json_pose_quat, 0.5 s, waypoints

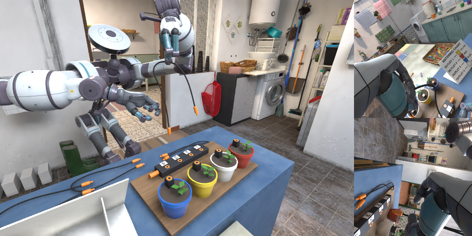R 739 -264 190, 89 6 -46, -6 100 2, 17, tips 25 32 134, 26 84 135, 8 54 93. L 802 -249 390, 13 -12 -98, -70 69 -18, 0, tips 24 -49 133, 28 -64 135, 9 -56 79. Base. Camera 1166 -745 455, -51 76 -39, 83 56 0
{"right": {"position": [0.739, -0.264, 0.190], "rotation": [0.521, -0.018, 0.853, 0.025], "gripper": 0.017, "thumb": [0.025, 0.032, 0.134], "index": [0.026, 0.084, 0.135], "middle": [0.008, 0.054, 0.093]}, "left": {"position": [0.802, -0.249, 0.390], "rotation": [0.034, -0.382, 0.920, -0.082], "gripper": 0.000, "thumb": [0.024, -0.049, 0.133], "index": [0.028, -0.064, 0.135], "middle": [0.009, -0.056, 0.079]}, "base": [0.000, 0.000, 0.000]}

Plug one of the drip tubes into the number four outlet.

{"right": {"position": [0.778, -0.252, 0.182], "rotation": [0.529, 0.014, 0.848, 0.012]}, "left": {"thumb": [0.028, -0.070, 0.121], "index": [0.032, -0.044, 0.121], "middle": [0.009, -0.055, 0.079]}}
